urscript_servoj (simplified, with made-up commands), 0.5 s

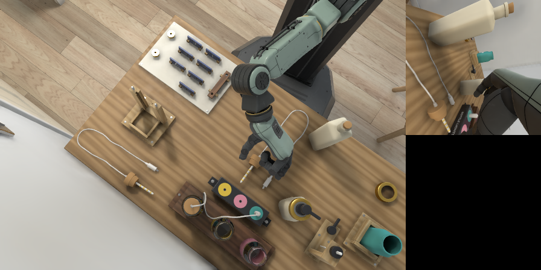R joints 19 -9 113 49 -81 -116, 507 26 100, 62 1 -79, 5 100 6, 60, tips 20 1 149, 20 108 150, 8 52 89, -13 48 80. Torso joints 736. Camera 669 -71 1032, -17 -9 -98, -46 89 0
servoj([0.3289, -0.1626, 1.9701, 0.8562, -1.4214, -2.0197])
rq_move(121)
set_thumb([0.020, 0.001, 0.149])
set_index([0.020, 0.108, 0.150])
set_middle([0.008, 0.052, 0.089])
set_ring([-0.013, 0.048, 0.080])
set_torso([0.736])

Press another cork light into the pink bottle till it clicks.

servoj([0.3070, -0.2356, 2.0266, 0.7457, -1.3357, -1.9329])
rq_move(168)
set_thumb([0.020, 0.014, 0.149])
set_index([0.020, 0.096, 0.150])
set_middle([0.007, 0.052, 0.090])
